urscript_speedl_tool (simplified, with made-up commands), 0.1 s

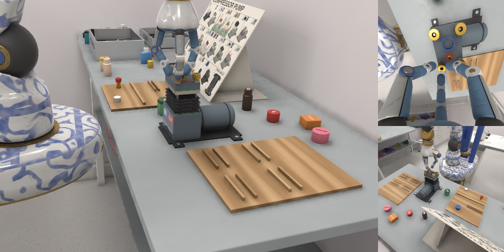R -18 236 839, 1 100 0, 92 -1 -39, 23, tips 0 -20 147, 17 10 147, -17 10 146. Base. Camera 406, 1 40 92, 100 -3 0

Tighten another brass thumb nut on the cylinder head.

speedl(in_tool([0.000, 0.000, 0.000, 0.00, 0.00, 0.00]), a=5)
rq_move(213)
set_thumb([0.000, 0.000, 0.000])
set_index([0.000, 0.000, 0.000])
set_middle([0.000, 0.000, 0.000])
set_base([0.000, 0.000, 0.00])
